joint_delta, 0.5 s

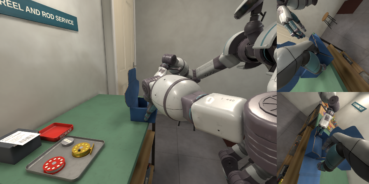R joints 69 49 -39 128 64 -72 -20, 626 -113 954, 32 -5 -95, 28 96 4, 58, tips 22 20 153, 30 101 155, 6 96 154. L joints 86 57 -70 117 83 -50 -50, 645 123 856, 36 -4 -93, 10 100 -1, 5, tips 22 -46 153, 30 -73 154, 6 -71 154. Torso joints 424. Base. Camera 518 856 1211, 23 -94 -27, -97 -23 -1

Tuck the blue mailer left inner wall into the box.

R380656553578474621425497t500500500i500495500m500500500 L503495499496500493506501t500502500i500498500m499497499 B500500500
